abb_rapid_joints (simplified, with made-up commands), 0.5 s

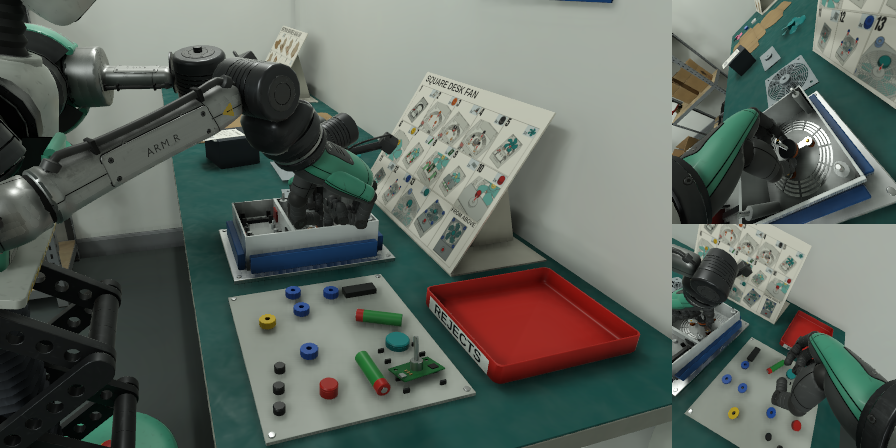R joints 134 96 -104 124 96 -65 29, 462 -301 165, -4 30 -95, 99 11 -1, 11, tips 17 29 106, 18 65 107, 7 43 74, -10 40 66, -22 39 60. L joints 106 -8 -102 59 82 -115 155, 540 -26 35, 3 2 -100, 1 -100 -2, 15, tips 15 -26 124, 15 -67 125, 7 -45 63, -10 -43 56, -22 -42 51. Torso joints 164. Base. Camera 288 -856 433, 29 86 -42, 95 -31 2
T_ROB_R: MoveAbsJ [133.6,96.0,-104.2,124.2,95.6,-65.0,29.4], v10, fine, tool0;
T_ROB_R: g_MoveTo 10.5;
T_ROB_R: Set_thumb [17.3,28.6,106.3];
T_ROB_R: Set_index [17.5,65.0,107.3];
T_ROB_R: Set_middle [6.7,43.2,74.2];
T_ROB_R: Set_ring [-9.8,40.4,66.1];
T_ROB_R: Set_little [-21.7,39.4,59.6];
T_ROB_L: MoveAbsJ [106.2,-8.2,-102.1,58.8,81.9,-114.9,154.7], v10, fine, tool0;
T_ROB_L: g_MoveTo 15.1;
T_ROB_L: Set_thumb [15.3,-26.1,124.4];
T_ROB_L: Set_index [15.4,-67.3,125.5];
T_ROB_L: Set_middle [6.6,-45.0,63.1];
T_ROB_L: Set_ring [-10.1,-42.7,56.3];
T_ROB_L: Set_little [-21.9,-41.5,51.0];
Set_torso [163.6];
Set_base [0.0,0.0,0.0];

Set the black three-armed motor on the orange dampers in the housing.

T_ROB_R: MoveAbsJ [133.7,95.9,-104.0,124.2,95.8,-65.2,29.4], v10, fine, tool0;
T_ROB_R: g_MoveTo 10.3;
T_ROB_R: Set_thumb [17.2,28.4,106.3];
T_ROB_R: Set_index [17.7,64.4,107.2];
T_ROB_R: Set_middle [6.6,43.3,74.1];
T_ROB_R: Set_ring [-9.8,40.4,66.3];
T_ROB_R: Set_little [-21.5,39.5,59.1];
T_ROB_L: MoveAbsJ [103.9,-8.0,-100.0,58.5,78.5,-115.8,154.6], v20, fine, tool0;
T_ROB_L: g_MoveTo 0.4;
T_ROB_L: Set_thumb [16.3,-38.7,121.2];
T_ROB_L: Set_index [17.3,-54.5,121.4];
T_ROB_L: Set_middle [6.6,-45.0,63.0];
T_ROB_L: Set_ring [-10.6,-42.2,56.7];
T_ROB_L: Set_little [-21.3,-41.6,51.6];
Set_torso [162.2];
